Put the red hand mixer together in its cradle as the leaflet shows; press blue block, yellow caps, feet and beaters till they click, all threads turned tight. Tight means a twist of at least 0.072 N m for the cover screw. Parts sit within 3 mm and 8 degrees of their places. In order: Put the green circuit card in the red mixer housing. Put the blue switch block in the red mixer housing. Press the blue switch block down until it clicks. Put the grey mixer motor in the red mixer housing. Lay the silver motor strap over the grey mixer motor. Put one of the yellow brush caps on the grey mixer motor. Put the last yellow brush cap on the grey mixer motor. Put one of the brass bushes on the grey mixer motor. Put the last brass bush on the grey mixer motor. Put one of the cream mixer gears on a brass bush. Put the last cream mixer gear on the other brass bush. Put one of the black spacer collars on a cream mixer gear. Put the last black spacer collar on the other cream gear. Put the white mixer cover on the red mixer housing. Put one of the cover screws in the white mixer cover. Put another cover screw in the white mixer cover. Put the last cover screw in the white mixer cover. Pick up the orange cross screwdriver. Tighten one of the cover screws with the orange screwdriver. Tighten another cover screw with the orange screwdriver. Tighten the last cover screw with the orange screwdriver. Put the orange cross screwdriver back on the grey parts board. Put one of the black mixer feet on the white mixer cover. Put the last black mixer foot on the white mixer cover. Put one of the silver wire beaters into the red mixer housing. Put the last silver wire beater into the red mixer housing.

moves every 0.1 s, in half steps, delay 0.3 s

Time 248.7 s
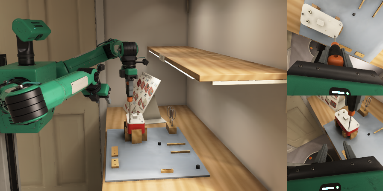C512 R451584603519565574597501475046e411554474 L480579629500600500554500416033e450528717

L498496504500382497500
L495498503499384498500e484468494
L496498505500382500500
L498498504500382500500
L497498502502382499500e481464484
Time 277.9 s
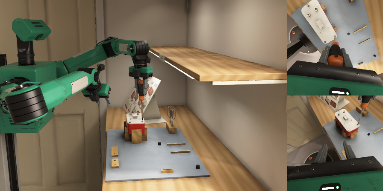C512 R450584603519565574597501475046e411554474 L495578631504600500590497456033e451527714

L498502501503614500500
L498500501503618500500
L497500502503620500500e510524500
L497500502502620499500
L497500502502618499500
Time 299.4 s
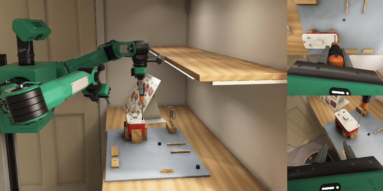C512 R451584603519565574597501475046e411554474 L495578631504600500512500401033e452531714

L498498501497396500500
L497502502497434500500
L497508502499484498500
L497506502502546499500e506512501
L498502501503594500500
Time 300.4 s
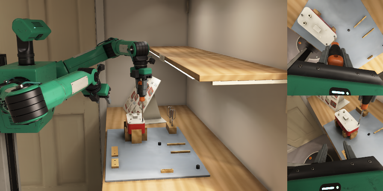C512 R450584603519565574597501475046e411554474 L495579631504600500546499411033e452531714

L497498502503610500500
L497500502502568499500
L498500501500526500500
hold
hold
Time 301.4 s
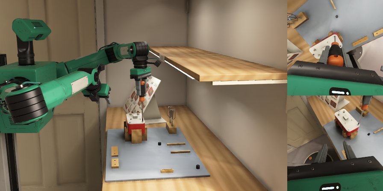C512 R451584603519565574597501475046e411554474 L495579631504600500446502416033e454535715

L498496501496388498500
L498498501496388498500
L498498501494388499500e492478496
L500498503496388501500
L498498504497394500500
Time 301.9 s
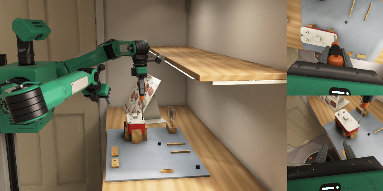C512 R451584603519565574597501475046e411554474 L495578631504600500533499406033e452530714

L497502502497436500500
L497508502499484498500
L498506501502546499500e506512498
L498502501503594500500
L497500502503614500500
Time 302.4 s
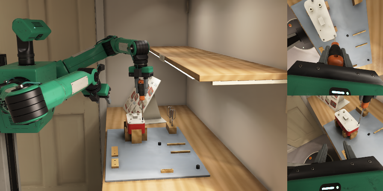C512 R450584603519565574597501475046e411554474 L495578631504600500591497459033e450526714

L498500504503616500500e510524500
L497500502503618500500
L497498502504620499500
L497500502504618499500
L498500504503610500500e508518497
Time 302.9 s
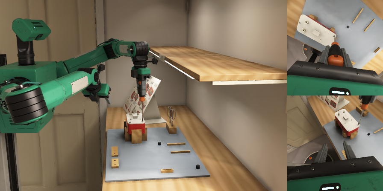C512 R450584603519565574597501475046e411554474 L495579631504600500525499403033e453532714

L498500504503568500500
L497500502502526499500
hold
hold
L498488504500488500500
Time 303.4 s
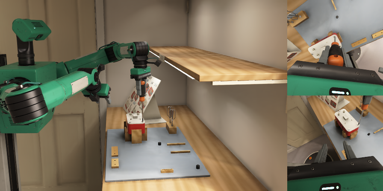C512 R450584603519565574597500474046e411554474 L495579631504600500442502419033e454535715

L498478504498474501500
L497480502498440501500
L497492502497406500500
L498496501497390500500e494478495
L498496501496388498500
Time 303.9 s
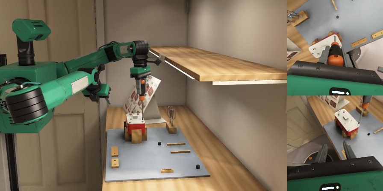C512 R451584603519565574597501475046e411554474 L495577631503600500454501411033e453533714

L498498501496386498500
L498498504496388501500
L498496514496388501500e488476504
L498494521497396500500e484472509
L496494518497432500500
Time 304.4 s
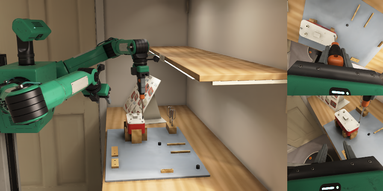C512 R450584603519565574597501475046e411554474 L495577631504600500553498415033e451528714

L496496508499476498500
hold
L498498501500500500500
L498498501
L499500498
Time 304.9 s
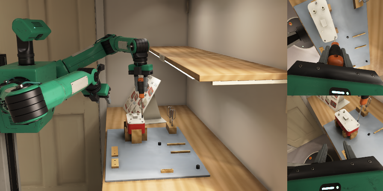C512 R450584603519565574597500475046e411553474 L495576634504600500592496460033e449524716

L498504494
L497504492
L498504494
L498506494
L498506494
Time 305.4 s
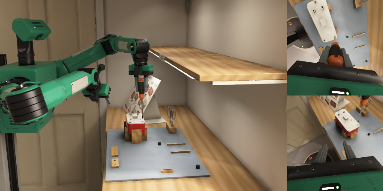C512 R451584603519565574597501475046e411553474 L495577632503600500592497460033e449524714

L499506496
L498506501
L498508504
L496508505
L497498502
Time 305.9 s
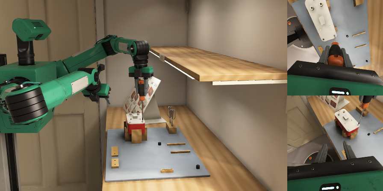C512 R451584603519565574597501475046e411553474 L495579630503600500592497460033e450525713

hold
L500498503
hold
hold
hold
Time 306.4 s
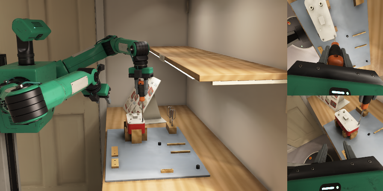C512 R451584603519565574597501475046e411554474 L495579631503600500592497460033e450525713

L495502503502546499500
L495504503504592499500
L495504503504608502500e511526502
L498504504504606502500
L498500501501590502500
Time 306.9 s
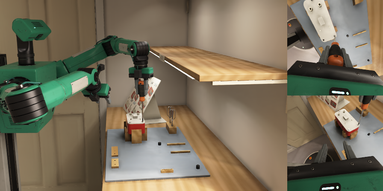C512 R450584603519565574597500475046e411553474 L495579631504600500574497433033e451528714

L498500501500572500500
L497500502500566500500
L497498502502564499500e504512499
L498498501502564499500
L498498501500564500500
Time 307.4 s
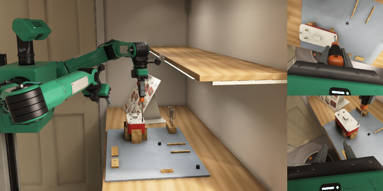C512 R451584603519565574597501475046e411553474 L495580631503600501509500400033e453533715

L498498501500564500500
L497498502500558500500e503508500
L498498501500536500500
hold
hold
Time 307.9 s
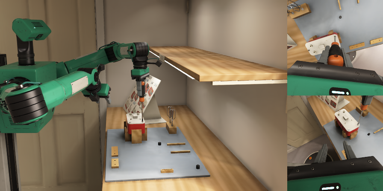C512 R451584603519565574597501475046e411553474 L494580631503600501447502415033e454536715

L497498502499500498500
hold
hold
L497494502499490498500
L498490504499474498500
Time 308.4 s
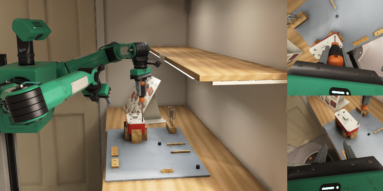C512 R450584603519565574597501475046e411553474 L494580631503600501442503419033e454536715

L498490504497440500500
L497496502496406501500
L498498501497390500500e494480495
L498498501497388500500
L498496501496388498500
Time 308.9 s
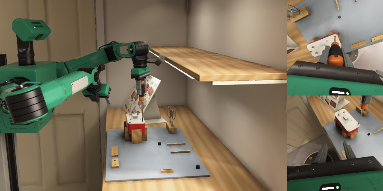C512 R450584603519565574597501475046e411553474 L494579631504600500471501404033e453534715

L500498503496388498500e492478496
L498498504496388501500
L498498504496394501500
L500498503497434500500
hold
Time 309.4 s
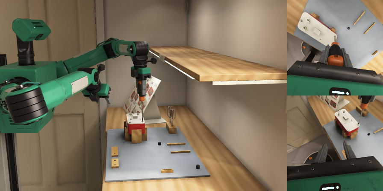C512 R451584603519565574597501475046e411553474 L495579631504600501569498428033e451527714

hold
hold
L497504502
L497508502500504500500
L497506502502528499500e503506498
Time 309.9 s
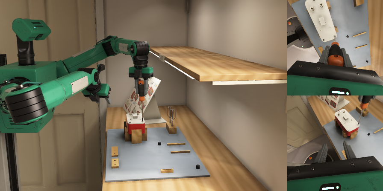C512 R451584603519565574597501475046e411553474 L495579631503600500592497460033e450526714

L497504502502554499500
L497504502503566500500
L498504501503568500500
L500504503501568502500
L498504504501568502500e506514501
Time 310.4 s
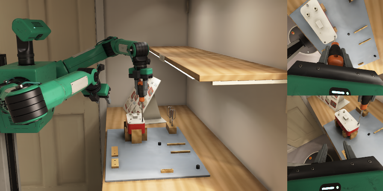C512 R450584603519565574597500474046e411554474 L495580631504600500574497433033e451528714

L498504504502568499500
L497504502502568499500
L498502501503568500500
L500502503503570500500
L498502504501570502500
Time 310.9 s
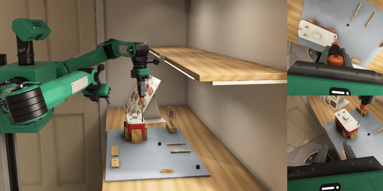C512 R450584603519565574597500475046e412554474 L494580631504600500514500401033e452531715

L498502504500568500500e506514501
L497502502502568499500
L497502502502564499500
L497502502503540500500
L498502504500516500500
